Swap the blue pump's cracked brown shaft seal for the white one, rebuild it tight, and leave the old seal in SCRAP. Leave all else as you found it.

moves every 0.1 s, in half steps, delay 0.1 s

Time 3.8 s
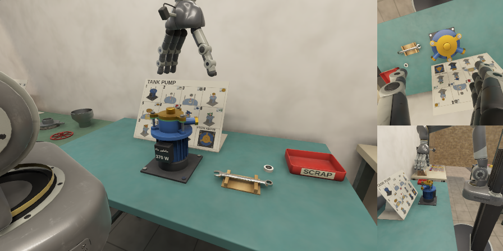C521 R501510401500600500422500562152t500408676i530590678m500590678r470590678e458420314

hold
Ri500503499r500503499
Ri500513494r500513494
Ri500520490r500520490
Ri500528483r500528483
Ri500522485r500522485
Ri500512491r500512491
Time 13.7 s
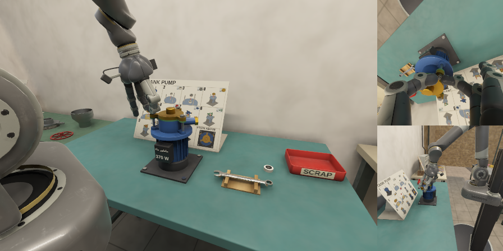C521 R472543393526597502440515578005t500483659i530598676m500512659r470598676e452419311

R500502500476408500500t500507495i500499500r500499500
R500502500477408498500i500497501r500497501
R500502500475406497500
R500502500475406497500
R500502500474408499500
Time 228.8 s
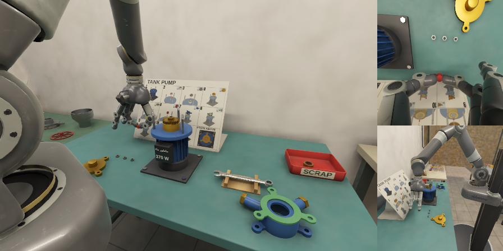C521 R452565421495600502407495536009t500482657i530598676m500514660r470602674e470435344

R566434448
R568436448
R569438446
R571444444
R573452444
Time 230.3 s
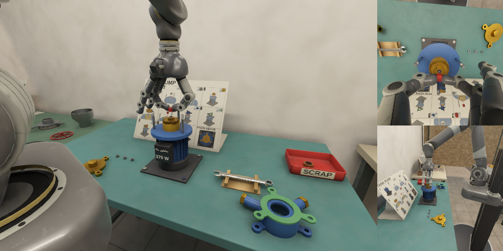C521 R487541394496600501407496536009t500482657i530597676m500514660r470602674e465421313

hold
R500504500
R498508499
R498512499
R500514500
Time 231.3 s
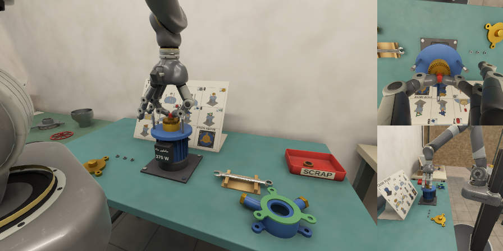C521 R487547394496600501407496536009t500482657i530597676m500514659r470602674e467422315

R499518502
hold
hold
R500510500
R500504500
R500498500
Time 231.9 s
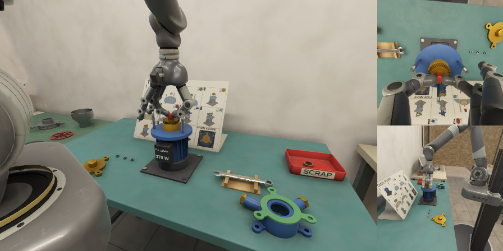C521 R487547394497600501407496536009t500481657i530597676m500514659r470602674e467422315

R502494501
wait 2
R500496500m500475483
hold
Rt500511493m500480488r500505497
Rt500504498m500493497r500502499
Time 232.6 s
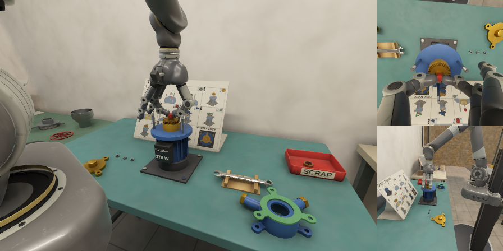C521 R487546394496600501407496536008t500482657i530597676m500514660r470602674e467422314

Rt500499500m500501500r500501500
Rt500498500m500502500r500499500
Rt500497499m500503499
Rt500496499m500503499
R500500500t500494500i500513492m500507500r500512493
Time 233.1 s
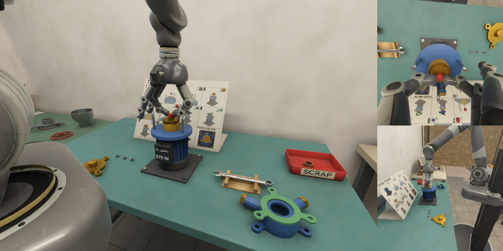C521 R487546394496600501407496536014t500479657i530597676m500516660r470601674e467421314

Rt500496500i500517490m500506500r500516489
Rt500498501i500516490m500504500
Ri500516489r500506496
Ri500512491r500513489
Rr500511491
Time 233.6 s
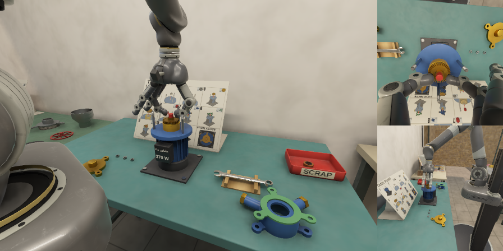C521 R487546394496600501407496536024t500475658i530618663m500523660r470615666e467421314

Ri500504496r500508493
hold
Ri500503497
R501494498t500496500i500505496m500504500r500502498
R506470495t500488501m500513501
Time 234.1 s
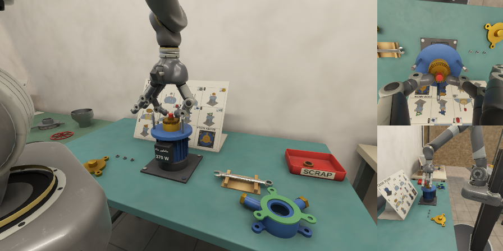C521 R487545394496600501407496536026t500474658i530622660m500523660r470622659e467421314

R515446486t500485508i500503497m500520514
R542452461500496500500t500476517m500525517
R571474437498494499500t500473516m500520513
R585492428498494499500m500515506
R583502426498494499500
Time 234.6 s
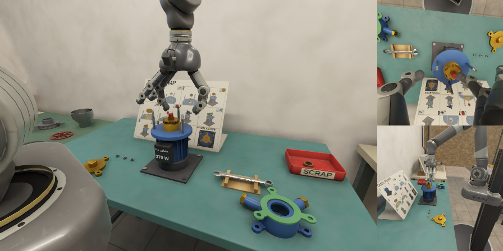C521 R501536381497600501406497533087t500443676i530625657m500554677r470623659e460419306

R582510425498492499500
R582514425500490497500m500502500
R583520426500490497500
R580524427498492499500
R579530429498492499500
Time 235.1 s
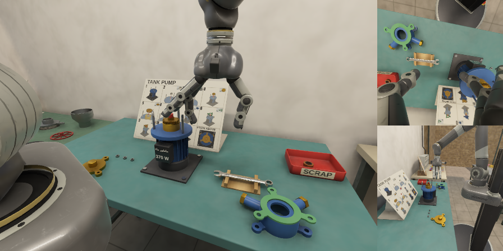C521 R524541361497600501403497524096t500439676i530625657m500558678r470623659e465419303

R579536429500490497500
R575542431498492496500
R575548435498492496500
R570558439500492497500
R563568444500492497500
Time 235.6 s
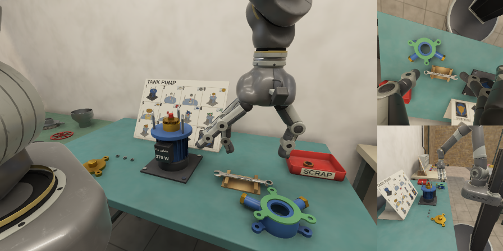C521 R544552344499600500401499516096t500439676i530625657m500558678r470623659e476422302

R551580455500494497500
R537584468500496497500
R519572484500496497500
R506554495
R500528500
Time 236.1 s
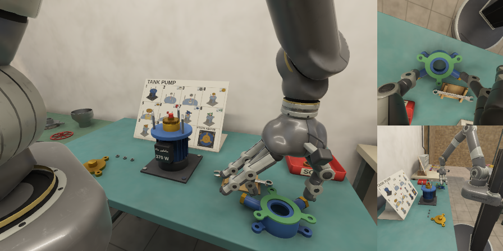C521 R554573334499600500401499511096t500439676i530625657m500558678r470623659e495430302

hold
hold
hold
hold
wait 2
R499516502
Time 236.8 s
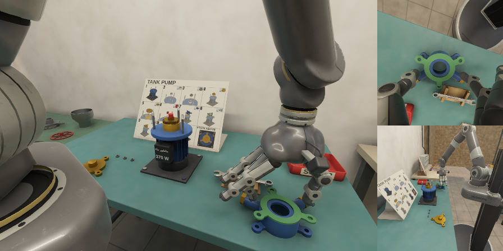C521 R554575334500600500401500511096t500439676i530625657m500558678r470623659e497432302

R499534502
R500544500
R500544500
R500536500
R500526500
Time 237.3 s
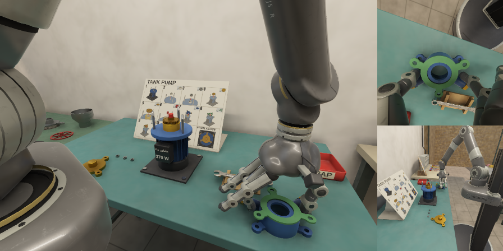C521 R554583334500600500401500511096t500439676i530625657m500558678r470623659e503436304

R500514500
hold
hold
Rt500504500m500496500r500502498
Rt500512500m500488500
hold
